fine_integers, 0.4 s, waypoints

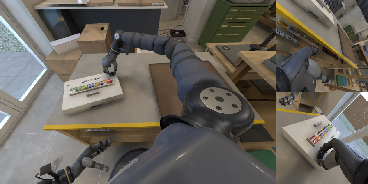R 599 -274 80, -1 -2 -100, 15 99 -2, 17, tips 13 28 124, 24 60 126, 6 59 125, -10 40 60, -21 40 54. L 236 9 23, -60 -78 -18, -77 49 42, 96, tips 15 12 123, 21 -106 124, 4 -106 125, -13 -107 122, -28 -104 102. Base. Head -43 53. Camera 104 -51 545, 44 -41 -79, -68 -73 0
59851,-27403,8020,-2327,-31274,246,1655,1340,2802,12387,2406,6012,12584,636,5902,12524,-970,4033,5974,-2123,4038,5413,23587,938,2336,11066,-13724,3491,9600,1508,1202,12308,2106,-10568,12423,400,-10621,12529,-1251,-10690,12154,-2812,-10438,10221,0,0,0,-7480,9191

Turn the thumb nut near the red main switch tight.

59868,-27507,7898,-12811,-28661,66,178,1646,4322,12010,2190,4903,12185,590,5033,12120,-970,4134,5674,-2123,4138,5213,23612,912,2328,11071,-13721,3486,9600,1508,1202,12308,2106,-10568,12423,400,-10621,12530,-1251,-10690,12154,-2812,-10439,10221,3,0,1,-7465,9190
